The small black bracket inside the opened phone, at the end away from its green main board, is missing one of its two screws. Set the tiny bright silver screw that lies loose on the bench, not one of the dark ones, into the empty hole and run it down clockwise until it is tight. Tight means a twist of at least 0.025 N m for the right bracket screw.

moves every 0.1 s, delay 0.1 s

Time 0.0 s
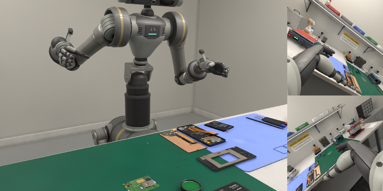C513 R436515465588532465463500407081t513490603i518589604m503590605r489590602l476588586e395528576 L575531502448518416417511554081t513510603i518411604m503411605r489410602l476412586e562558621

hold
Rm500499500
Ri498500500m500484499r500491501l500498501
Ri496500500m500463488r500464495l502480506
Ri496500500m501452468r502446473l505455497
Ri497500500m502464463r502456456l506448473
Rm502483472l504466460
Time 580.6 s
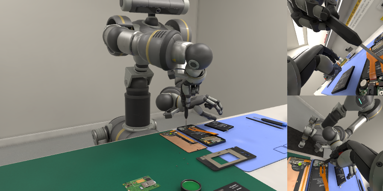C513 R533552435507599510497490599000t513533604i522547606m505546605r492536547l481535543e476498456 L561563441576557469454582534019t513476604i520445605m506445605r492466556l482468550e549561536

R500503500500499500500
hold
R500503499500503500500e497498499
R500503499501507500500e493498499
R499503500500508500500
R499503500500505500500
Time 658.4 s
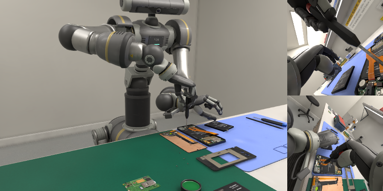C513 R533552436512599495599488506000t512533604i522547606m505546605r492536547l481535543e433496460 L561563441576557469454582534019t513476604i520445605m506445605r492466556l482468550e549561536

R499502499502506500500
R500503499501510500500
R500503500500513500500
R500502501500513500500
R500502501500509500500
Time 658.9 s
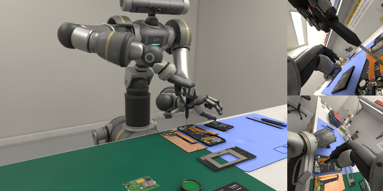C513 R532552436512599494599487490000t512533604i522547606m505546605r492536547l481535543e432494461 L561563441576557469454582534019t513476604i520445605m506445605r492466556l482468550e549561536

R500503499500495501500
R499503498500481501500
R500503499500475500500e506522499
R500502500500479500500
R500502500501488500500e505515499
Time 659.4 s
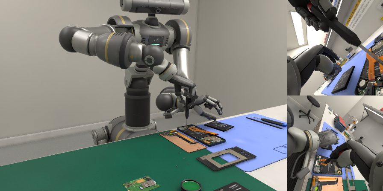C513 R533552436513599496599488511000t513533604i522547606m505546605r492536547l481535543e433498460 L561563441576557469453582534019t513476604i520445605m506445605r492466556l482468550e549561536

R500503500500503500500
R499503500500516501500
R499502500500514500500
hold
hold
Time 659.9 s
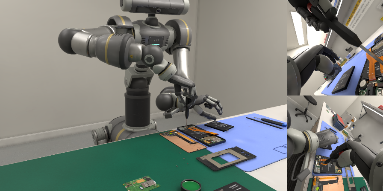C513 R533552436513599495599487502000t512533604i522547606m505546605r492536547l481535543e432499461 L561563441576557469454582534019t513476604i520445605m506445605r492466556l482468550e549561536

hold
hold
R499502500
R499502500501501499500
R499502501501504498500
R499502501500507499500
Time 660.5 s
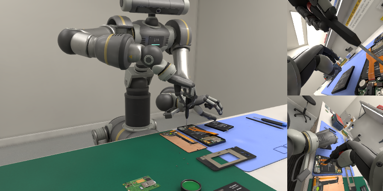C513 R532552436514599496599486500000t512533604i522547606m505546605r492536547l481535543e431500461 L561563441576557469454582534019t513476604i520445605m506445605r492466556l482468550e549561536

R499502500500508500500
hold
R500503499500493501500
R500503499500483501500
R500502500500483500500
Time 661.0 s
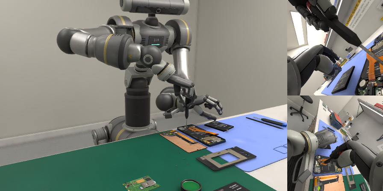C513 R532552436514599496599486500000t513533604i522547606m505546605r492536547l481535543e430499461 L561563441576557469454582534019t513476604i520445605m506445605r492466556l482468550e549561536

R500502500500490500500
R500502500500502500500e500496500
R500502500500510500500e497491501
R499502500500509501500
R500503500
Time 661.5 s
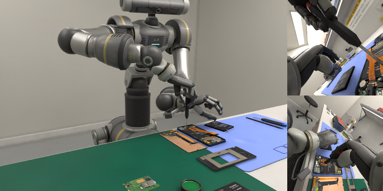C513 R532552436515599496599486503000t512533604i522547606m505546605r492536547l481535543e431499461 L561563441576557469454582534019t513476604i520445605m506445605r492466556l482468550e549561536

hold
hold
hold
R500502500500499500500
R500502501499499501500
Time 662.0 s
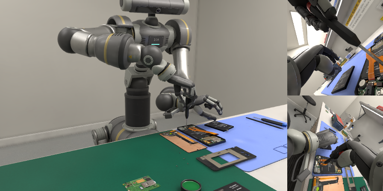C513 R532552436514599496599486502000t512533604i522547606m505546605r492536547l481535543e431499461 L561564441576557469453582534019t513476604i520445605m506445605r492466556l482468550e549561536

R500502501499503501500
R500502501500507501500
R500502500500508500500
R500502499500505500500
R499503499500494501500
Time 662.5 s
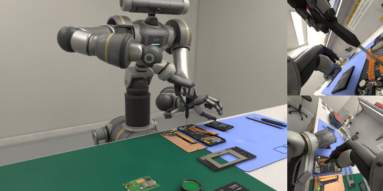C513 R533552436513599493599486494000t512533604i522547606m505546605r492536547l481535543e431498461 L561563441576557469454582534019t513476604i520445605m506445605r492466556l482468550e549561536

R499503499500483501500
R500502499500483500500
R500502500500490500500
R500503500500501500500
R500503500500510500500
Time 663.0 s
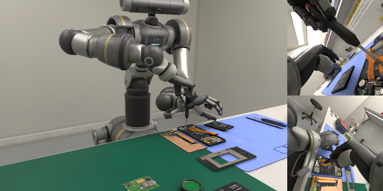C513 R533552436514599496598487513000t513533604i522547606m505546605r492536547l481535543e433500461 L561564441576557469453582534019t513476604i520445605m506445605r492466556l482468550e549561536

R500502500500509500500e497493500
hold
hold
hold
hold
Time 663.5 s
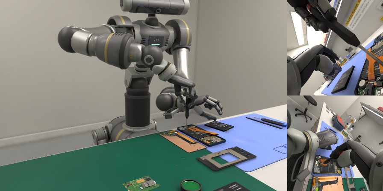C513 R533552436514599494599486503000t512533604i522547606m505546605r492536547l481535543e432498461 L561563441576557469454582534019t513476604i520445605m506445605r492466556l482468550e549561536

hold
R500502500501500501500
R500502500501501501500
R500502500500505501500
R500502500500508501500
R500502500500508500500
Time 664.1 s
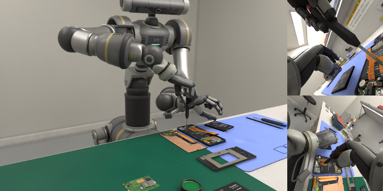C513 R533552436513599495599487500000t512533604i522547606m505546605r492536547l481535543e432497461 L561564441576557469454582534019t513476604i520445605m506445605r492466556l482468550e549561536

R500502500500505500500
R499503500500493501500
R499503499500483501500
R500502499500483500500
R500502500500490500500
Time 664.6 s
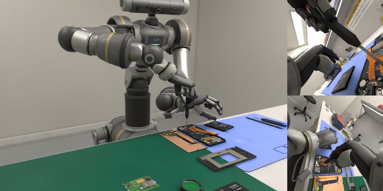C513 R533552436512599494599488501000t513533604i522547606m505546605r492536547l481535543e432498461 L561563441576557469454582534019t513476604i520445605m506445605r492466556l482468550e549561536

R500503500500502500500
R500503500500510500500e497492501
R500502500501509500500
hold
hold
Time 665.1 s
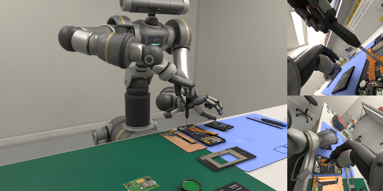C513 R533552436513599495599487503000t512533604i522547606m505546605r492536547l481535543e432497461 L561563441576556469454582534019t513476604i520445605m506445605r492466556l482468550e549561536

hold
hold
hold
R499502500500501501500
R499502500500505501500
R500502500500508500500
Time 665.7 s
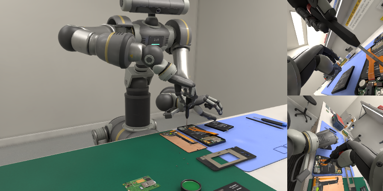C513 R533552436513599495599487502000t512533604i522547606m505546605r492536547l481535543e432497461 L561563441576557469453582534019t513476604i520445605m506445605r492466556l482468550e549561536

R500502500500508500500
R500502500500505501500
R500503499500494501500
R499503499500483501500
R499502499500483500500
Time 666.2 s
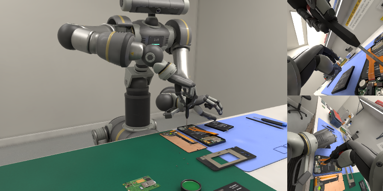C513 R533552436512599494599488496000t512533604i522547606m505546605r492536547l481535543e432496461 L561563441576557469454582534019t513476604i520445605m506445605r492466556l482468550e549561536

R500502500501490500500
R500503500500501500500
R500503500500510500500e497492500
R500502501500509500500
R500502500
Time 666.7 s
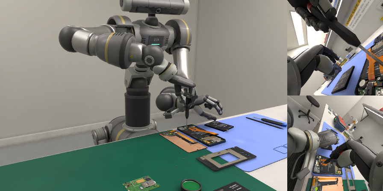C513 R533552436513599495599487505000t512533604i522547606m505546605r492536547l481535543e433497460 L561563441576557469453582534019t513476604i520445605m506445605r492466556l482468550e549561536

hold
hold
hold
hold
R500504500
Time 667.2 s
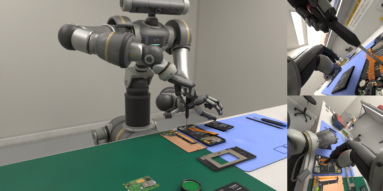C513 R533552436513599495599487501000t512533604i522547606m505546605r492536547l481535543e432496460 L561563441576557469454582534019t513476604i520445605m506445605r492466556l482468550e549561536

R500505500
R500506500
hold
R499507500
R499508500
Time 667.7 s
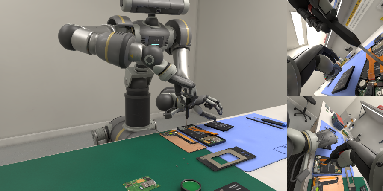C513 R533552436513599495599487501000t512533604i522547606m505546605r492536547l481535543e432496460 L561563441576557469454582534019t513476604i520445605m506445605r492466556l482468550e549561536

R499509500
R499510500
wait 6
R499510501
R499511501
R499513500
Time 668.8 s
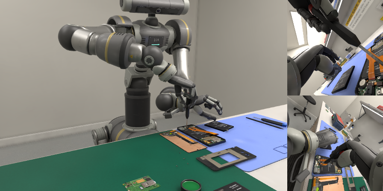C513 R533553436514599494599486501000t512533604i522547606m505546605r492536547l481535543e432496460 L561563441576557469453582534019t513476604i520445605m506445605r492466556l482468550e549561536

R499513500
hold
Rt503513495
hold
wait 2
R499511500
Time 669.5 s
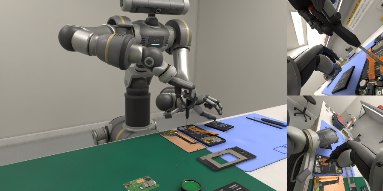C513 R533554436514599494599487501000t513534604i522547606m505546605r492536547l481535543e432497460 L561563441576557469454582534019t513476604i520445605m506445605r492466556l482468550e549561536

R499512500
hold
R498513501
R498514501
R498514500500500502500
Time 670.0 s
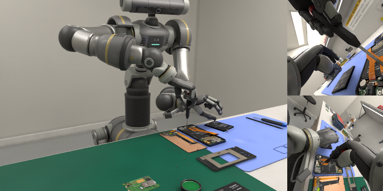C513 R533555436514599494599486501000t513534604i522547606m505546605r492536547l481535543e432497460 L561563441576557469454582534019t513476604i520445605m506445605r492466556l482468550e549561536

R499512500
hold
hold
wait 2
R497512500501500501500
R496513500501500500500
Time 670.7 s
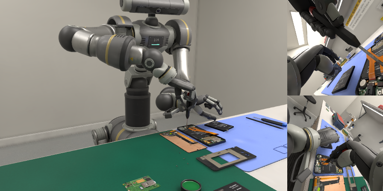C513 R533555436513599494599487501000t513534603i522547606m505546605r492536547l481535543e433497460 L561563441576557469454582534019t513476604i520445605m506445605r492466556l482468550e549561536

R496514501500500499500
R497514501
R497512500501505501500
R498511501501511501500
R498511501501514501500
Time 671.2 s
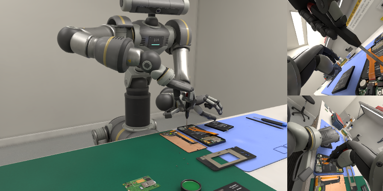C513 R532556436516599493599484498000t513534603i522547606m505546605r492536547l481535543e431498461 L561563441576557469454582534019t513476604i520445605m506445605r492466556l482468550e549561536

R499511501501513501500
R499511501501508501500e501498500
hold
R498511500501501502500
hold
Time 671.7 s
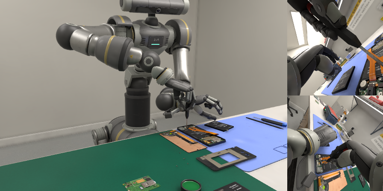C513 R532556436515598490597483482000t512535603i522547606m505547605r492536547l481535543e430496461 L561563441576556469454582534019t513476604i520445605m506445605r492466556l482468550e549561536

hold
hold
hold
R499511500
R499512500501500503500
R499513499
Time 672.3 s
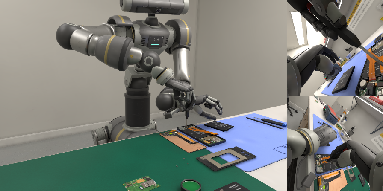C513 R532556436515598491597483481000t512535603i522547606m505547605r492536547l481535543e430496461 L561563441576557469454582534019t513476604i520445605m506445605r492466556l482468550e549561536

R499514499501500503500
R499514500
R499513500501500503500
hold
hold
